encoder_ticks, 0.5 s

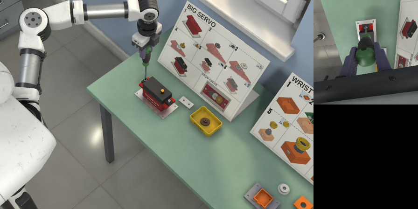R joints -47 111 92 88 70 88 -132, 796 17 252, 1 1 -100, 100 4 1, 31. Torso joints 585. Camera 8 -647 1494, 43 33 -84, 66 -75 5
1515,3308,3100,3044,2842,3054,542,31,585

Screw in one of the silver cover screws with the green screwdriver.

1515,3284,3080,3043,2865,3070,814,22,585
